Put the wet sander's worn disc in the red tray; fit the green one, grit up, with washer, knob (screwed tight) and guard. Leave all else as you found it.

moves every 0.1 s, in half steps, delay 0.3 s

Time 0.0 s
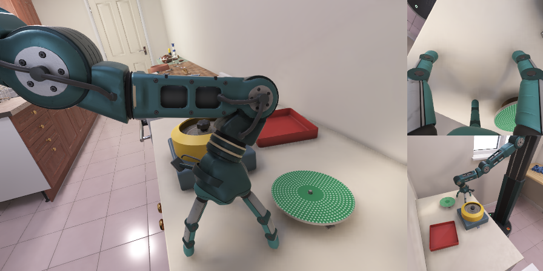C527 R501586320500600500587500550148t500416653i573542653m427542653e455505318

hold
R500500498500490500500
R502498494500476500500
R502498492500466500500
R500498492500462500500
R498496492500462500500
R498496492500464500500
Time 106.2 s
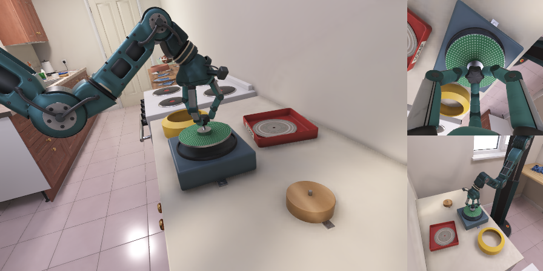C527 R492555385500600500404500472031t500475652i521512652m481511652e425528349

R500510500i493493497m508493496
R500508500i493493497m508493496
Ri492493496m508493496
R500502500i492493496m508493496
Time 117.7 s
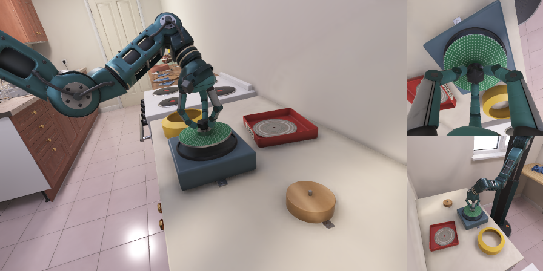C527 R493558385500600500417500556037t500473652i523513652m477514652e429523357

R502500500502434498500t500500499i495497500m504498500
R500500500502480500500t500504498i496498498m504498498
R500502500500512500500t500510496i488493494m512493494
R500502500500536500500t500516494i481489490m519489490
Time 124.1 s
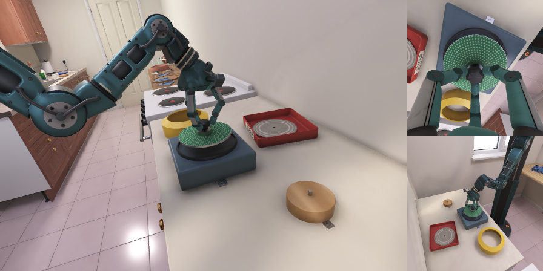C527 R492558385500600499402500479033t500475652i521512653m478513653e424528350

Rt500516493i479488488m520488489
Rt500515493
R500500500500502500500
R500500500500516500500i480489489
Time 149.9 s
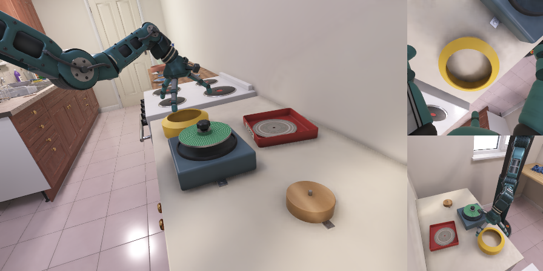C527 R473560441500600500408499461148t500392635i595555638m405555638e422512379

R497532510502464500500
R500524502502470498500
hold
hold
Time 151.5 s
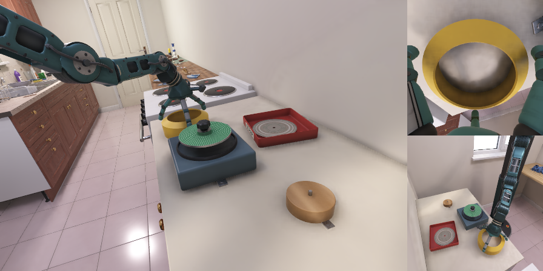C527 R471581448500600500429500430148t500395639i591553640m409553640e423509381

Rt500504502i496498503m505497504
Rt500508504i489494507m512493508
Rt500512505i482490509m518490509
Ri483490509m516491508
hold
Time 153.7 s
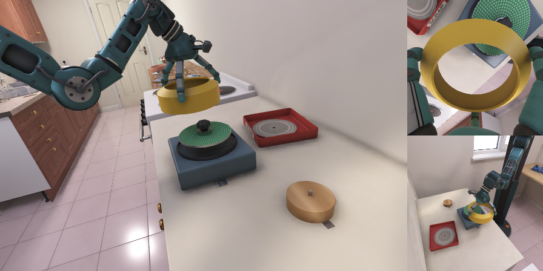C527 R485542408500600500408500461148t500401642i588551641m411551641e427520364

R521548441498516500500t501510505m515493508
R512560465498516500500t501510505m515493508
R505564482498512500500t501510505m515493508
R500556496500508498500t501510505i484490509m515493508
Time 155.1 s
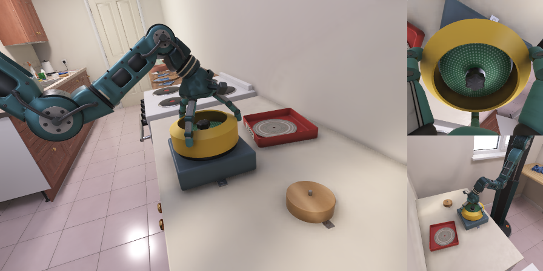C527 R492563385500600500402500482148t500401642i588551641m411551641e423529349

R500506500t502510505i484490509m515494508
R500506500t502510504i484490509m515494508
R500508500t502510504i484490509m516494508
R498508500t502510504i484490509m516494508
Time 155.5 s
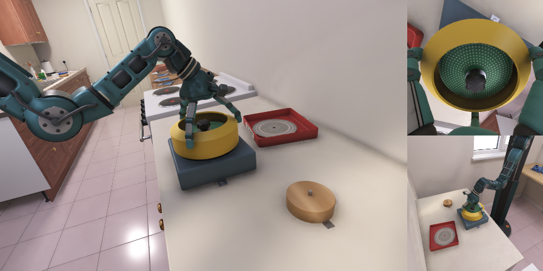C527 R492564385500600500402500482148t500401643i588551641m411551641e423529349

R498506500t501505503i491494506m508497505
Rt500500501i499499501m501500501
R500500500t500499500i501500500m499501500
Rt500499499i501501499m499501499
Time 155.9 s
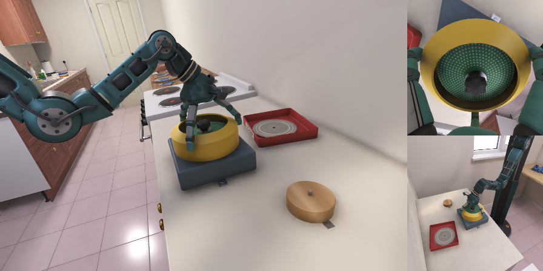C527 R492566385500600500402500482148t500401642i588551641m411551641e422529348

Rt500498498i502501498m498501499
Rt500497497i502501498m497501498
Rt500494495i506503496m497502498
Ri505503497
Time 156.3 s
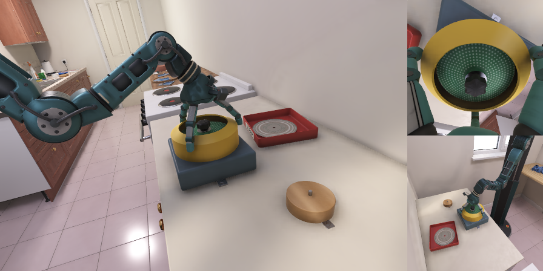C527 R492566385500600500402500482148t500399641i590552640m409552640e422530348

Rt500496497i504502498m498501499
R500490500
R500474500t500499499
R500452500
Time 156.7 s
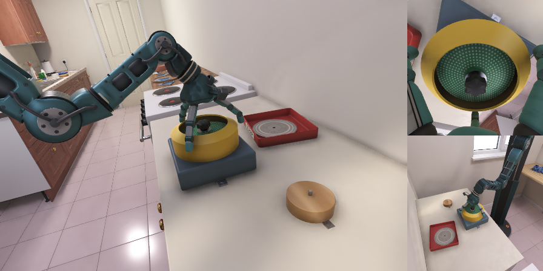C527 R492566385500600500402500482148t500393637i595555637m406554638e422530348

R498432498
R490418493
R481414489
R469422482
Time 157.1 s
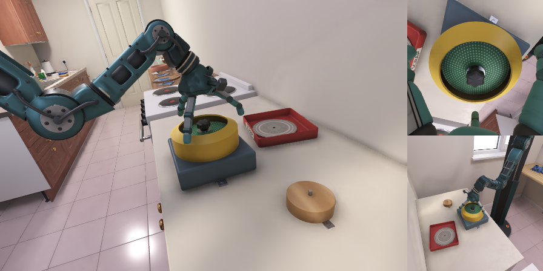C527 R492559385500600500402500482148t500392635i595555637m405555638e424529349

R455440476
R449462473500502502500
R451480473
R459492476
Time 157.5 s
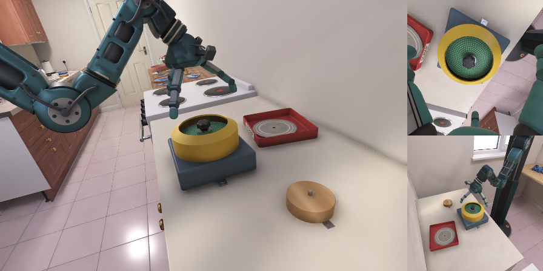C527 R487542382501600500402501482148t500392635i595555637m405555638e427526351

R469498482498502502500
R483502489
hold
R500500500500500500500
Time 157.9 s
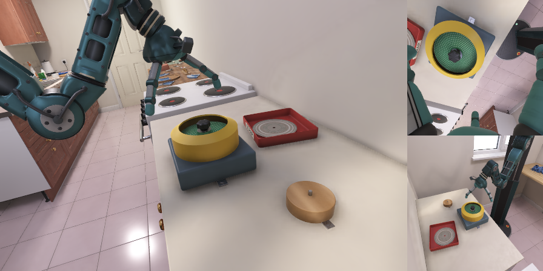C527 R477538377500600500402500483148t500392635i595555637m405555638e423529349

hold
hold
hold
hold
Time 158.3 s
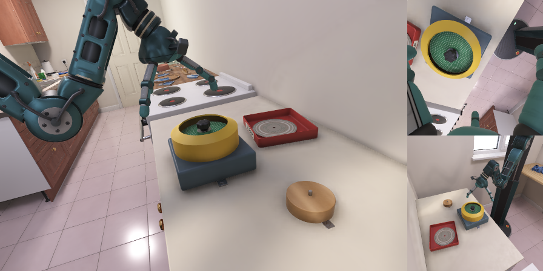C527 R476538376500600500401500483148t500392635i595555637m405555638e422529349

hold
hold
hold
hold
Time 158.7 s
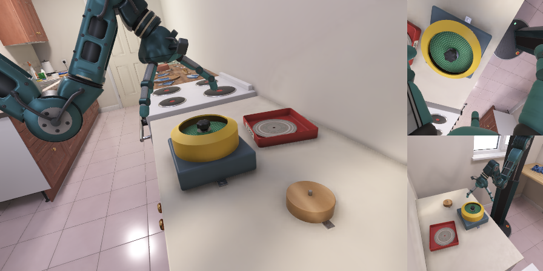C527 R476538376500600500401500483148t500392635i595555637m405555638e422529349

hold
hold
hold
hold
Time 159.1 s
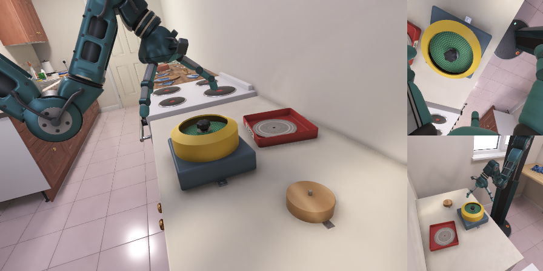C527 R476538376500600500401500483148t500392635i595555637m405555638e422529349

done
